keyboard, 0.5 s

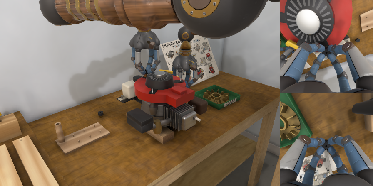R 218 553 1170, 0 100 0, -86 0 52, 20, tips 0 -20 177, 20 0 177, 0 19 178, -20 -1 177. L 10 391 1013, 0 100 0, -51 0 -86, 19, tips 0 20 177, 19 0 177, 0 -19 177, -20 1 177. Base. Camera 1373, -2 45 89, 100 4 0

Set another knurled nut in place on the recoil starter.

R> x15 L> e51 x15
